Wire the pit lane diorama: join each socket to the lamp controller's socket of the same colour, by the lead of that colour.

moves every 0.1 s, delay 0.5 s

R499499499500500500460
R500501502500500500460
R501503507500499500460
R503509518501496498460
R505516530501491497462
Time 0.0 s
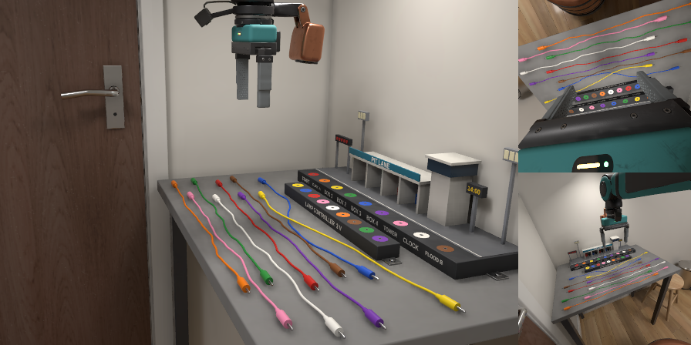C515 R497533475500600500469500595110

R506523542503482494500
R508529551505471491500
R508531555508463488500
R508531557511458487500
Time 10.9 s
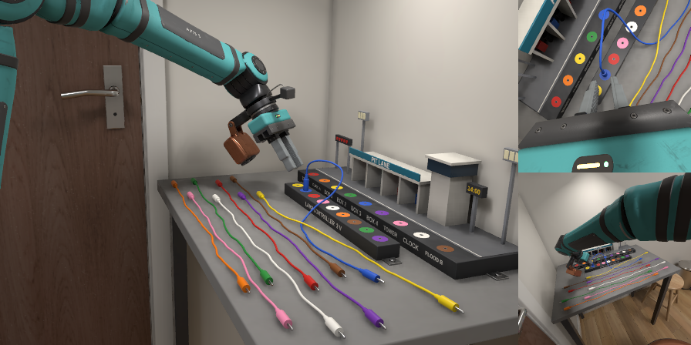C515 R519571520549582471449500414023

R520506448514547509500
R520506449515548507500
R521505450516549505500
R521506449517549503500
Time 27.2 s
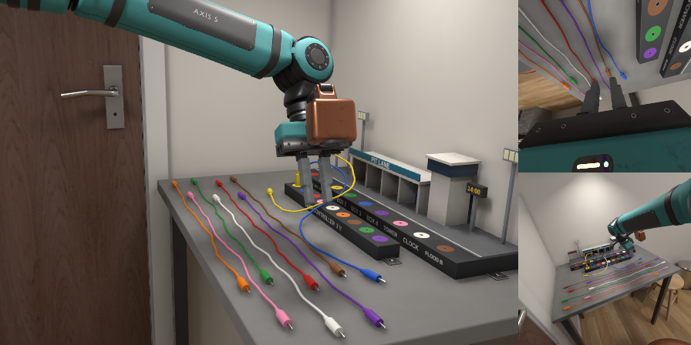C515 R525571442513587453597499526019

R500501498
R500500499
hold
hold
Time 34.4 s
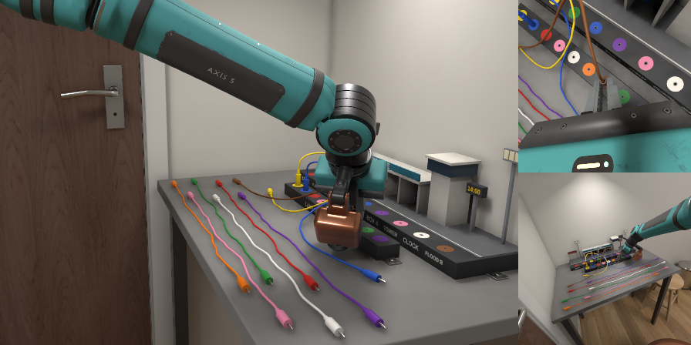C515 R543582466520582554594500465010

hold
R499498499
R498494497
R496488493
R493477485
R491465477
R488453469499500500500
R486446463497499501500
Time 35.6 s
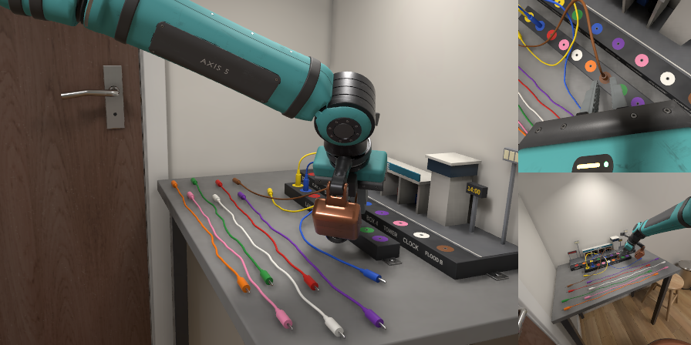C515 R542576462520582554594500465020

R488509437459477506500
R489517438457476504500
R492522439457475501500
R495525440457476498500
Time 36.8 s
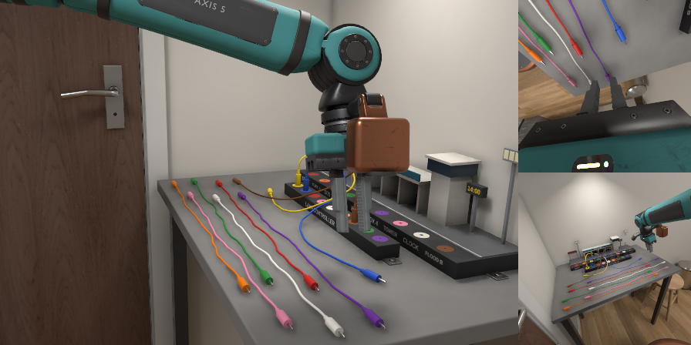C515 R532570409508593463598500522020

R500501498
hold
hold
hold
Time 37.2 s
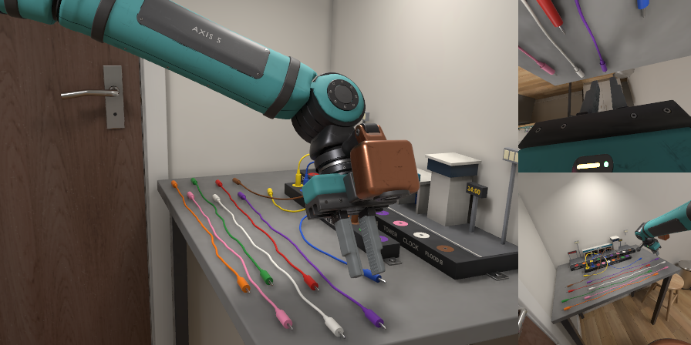C515 R535578396519581444595500533020

R500502499496500499500
R500507498491501497500
R501516495483501494500
R502522494477501492500
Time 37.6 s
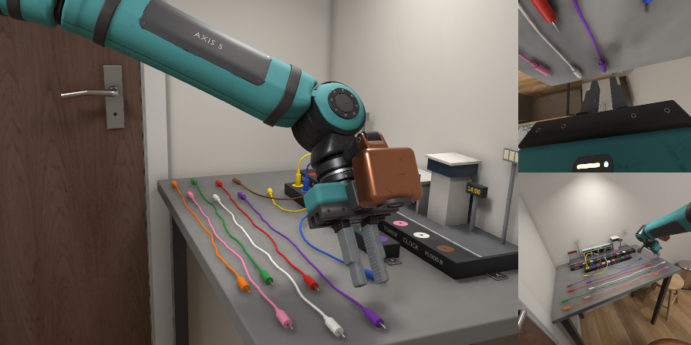C515 R535580395520580443594500533020

R502524495478500492500
R501520498484500494500
R500512499491500496500
R499505500496500499480
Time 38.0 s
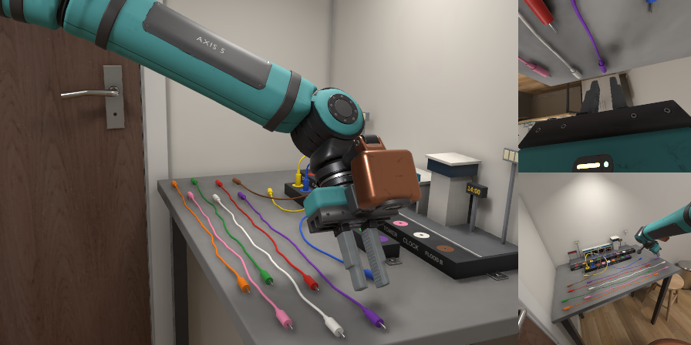C515 R536581394521576439595500533020

hold
hold
R499499500
hold
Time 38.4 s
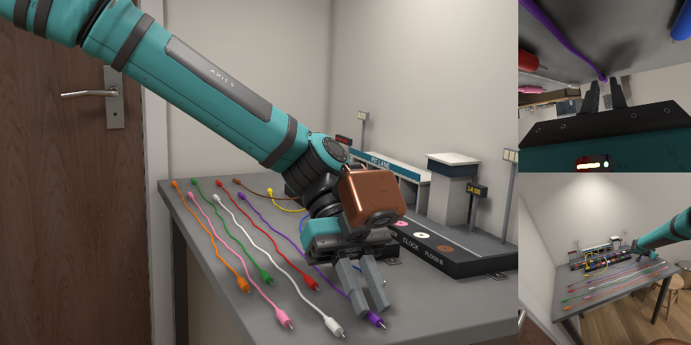C515 R536589393526559424595500532020

hold
R499498500
R499493501
R498486502
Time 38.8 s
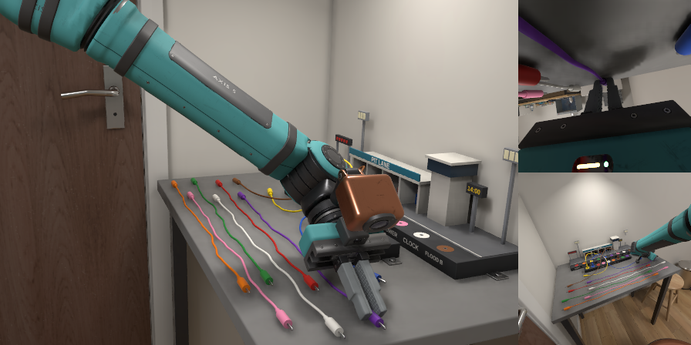C515 R536589393526557422595500532010

R498473503504500501500
R497460505509500502500
R497448506519501506500
R497441510529503509500
R500441516537509510500
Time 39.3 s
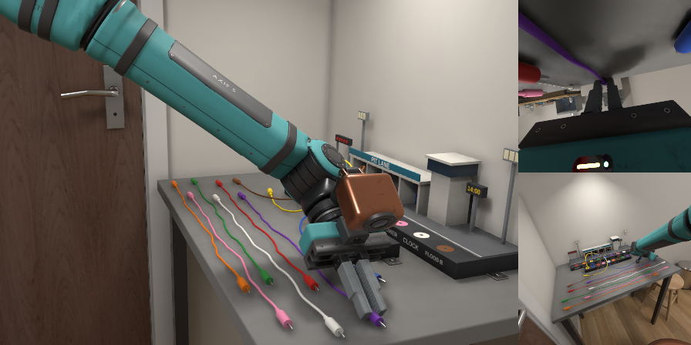C515 R536589393526557422595501532010

R503444524542515510500
R507453535543521508500
R510462545544524506500
R512475553543525503500
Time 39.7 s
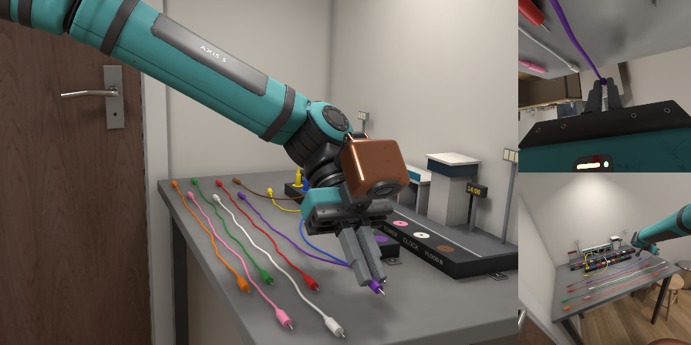C515 R536576394523568430595500531010

R515485557544526500500
R516493560543527497500
R517497560542527494500
R517499558534523494500
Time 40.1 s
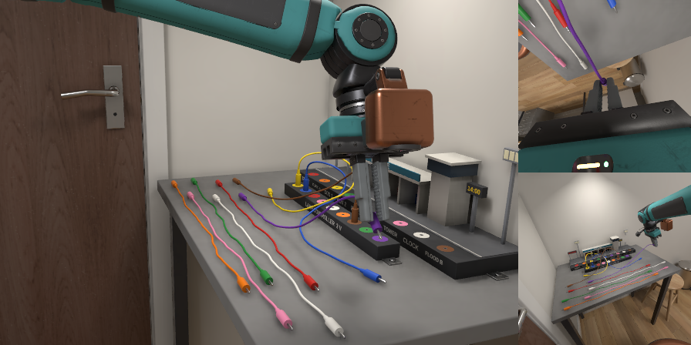C515 R537559402506594465599499514010

R516500553525518494500
R513500543515511496500
R509501531508506498500
R504501518
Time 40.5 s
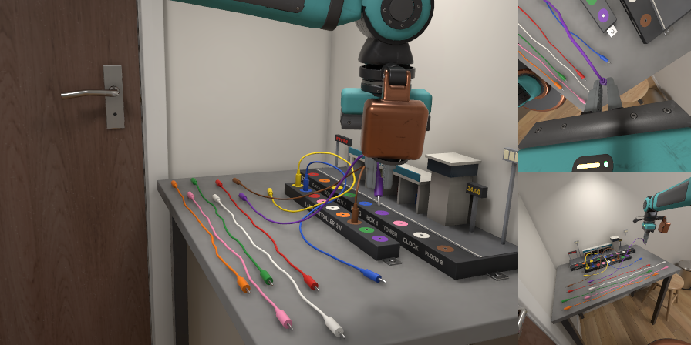C515 R542554421503599512599499485010

hold
hold
hold
hold
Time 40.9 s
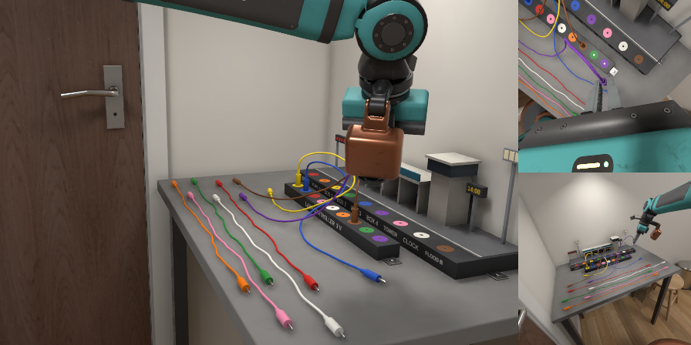C515 R547554437514592537594500466010

hold
hold
R499499500
hold
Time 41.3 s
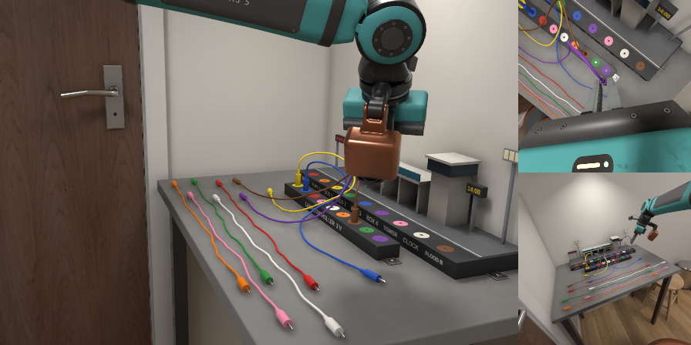C515 R548554440514591538594500465010

hold
hold
hold
hold
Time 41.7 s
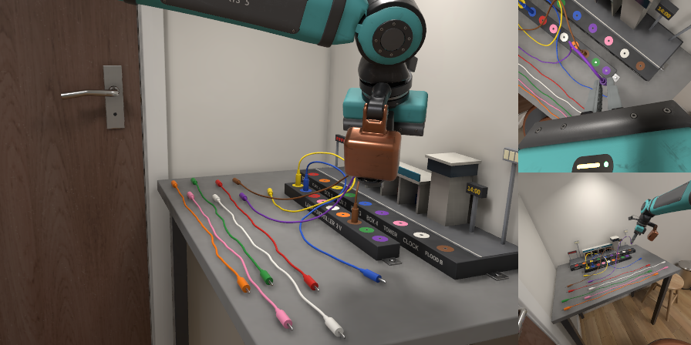C515 R548555440514591538594500465010

hold
R500501502501500499500
R501503505504500498500
R503507510508500497500
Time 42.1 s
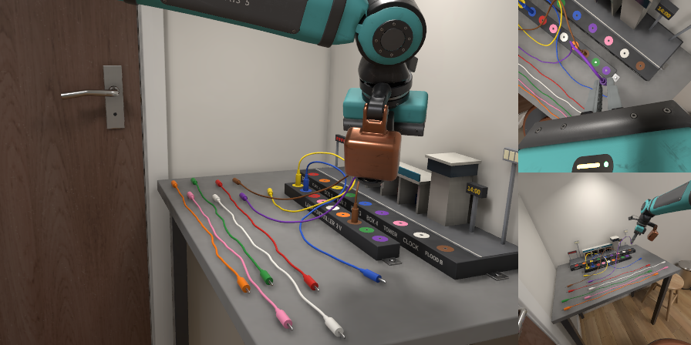C515 R548555440514591538594500465010

R504513514512500496500
R505527515513500495500
R504541514511500495500
R502550509508501497500
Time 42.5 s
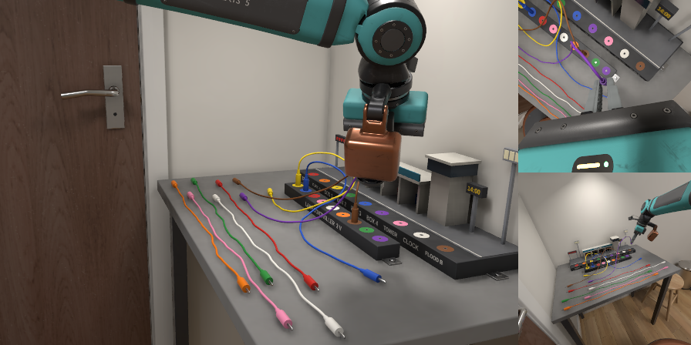C515 R548555440514591539594500465010

R500552505
R499544502
R499535500
R499525500
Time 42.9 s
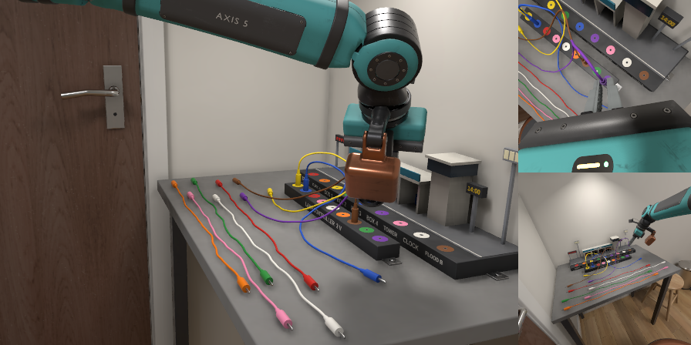C515 R550561445518585550594500465010

R499519500
R499515500
R499515500
R499512500
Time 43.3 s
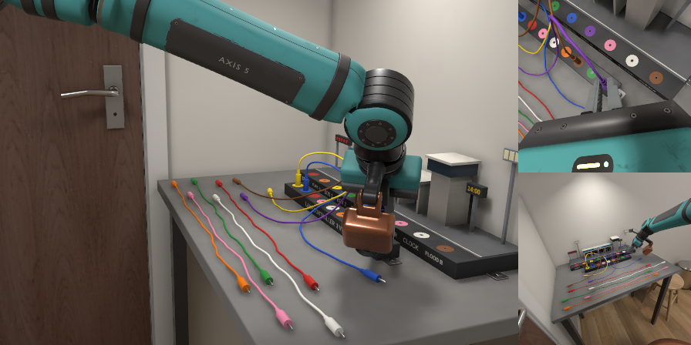C515 R550577446520582554593500464010

hold
R499507500
R499501500
R499500500
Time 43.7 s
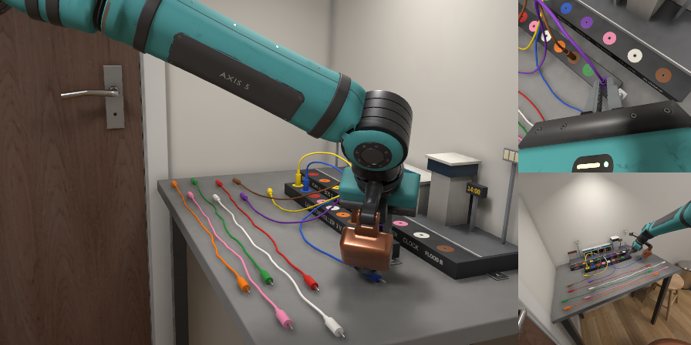C515 R550582446521581555593500465011

hold
hold
R499498500500500500500
hold
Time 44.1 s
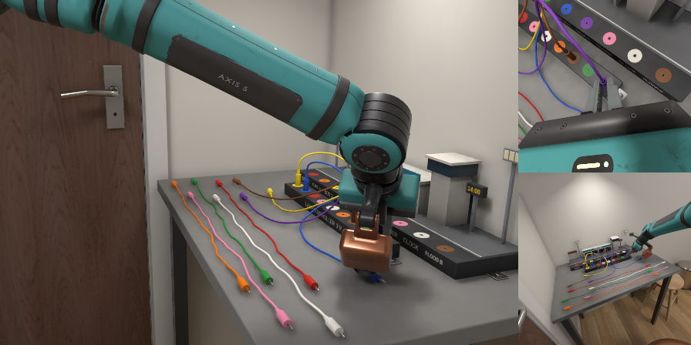C515 R550582446521580556593500464010

hold
hold
R499498500500500500510
R499498500500500500509
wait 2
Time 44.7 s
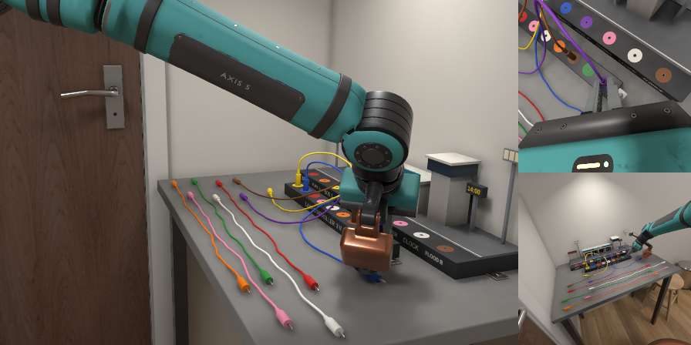C515 R550582446520581555594501465010

hold
R498495497499500500500
R496490493498500500500
R494478486
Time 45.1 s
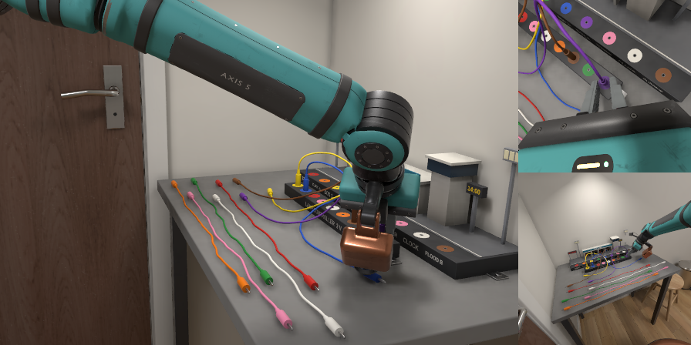C515 R550582446520581555594501465019

R491466478
R487453470498499500500
R484444464495497501500
R477445462485491504500
R470453462473483508500
R461468466463478509500
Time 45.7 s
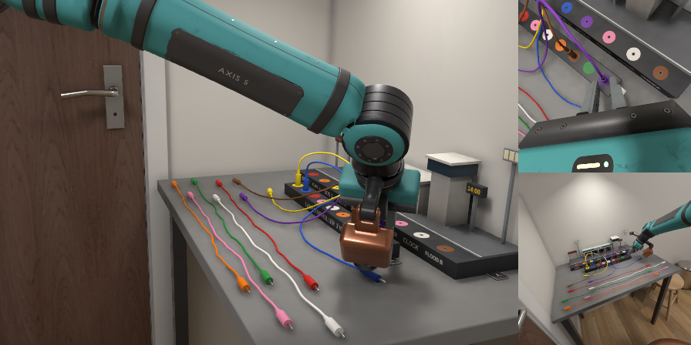C515 R550580444520582554594500465019

R454482470456475508500
R451499476453475505500
R452512481452474502500
R459526486452474498500
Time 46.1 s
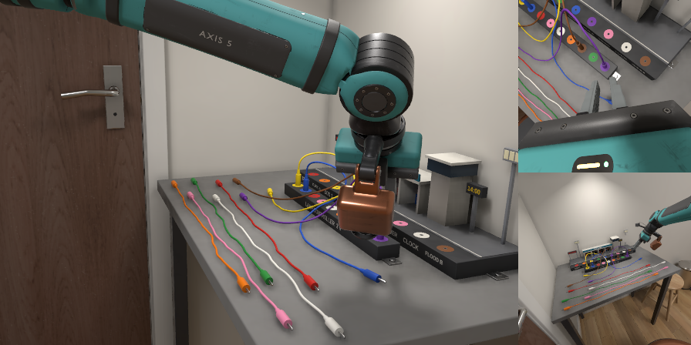C515 R545564434517585550595499468019

R467537489453474495500
R477544494458478493500
R486546497465483492500
R493541499476490494500
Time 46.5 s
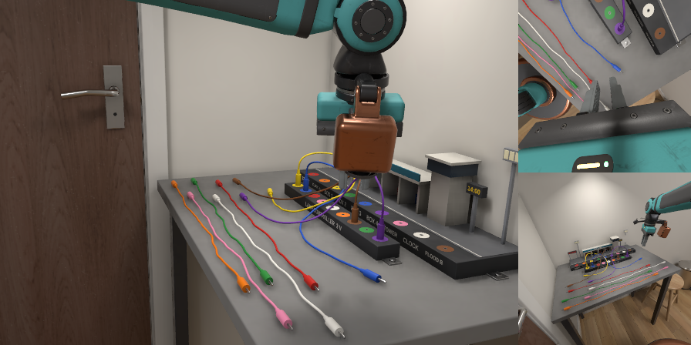C515 R532556423501599511600499493019

R496531500486495496500
R498519500
hold
hold
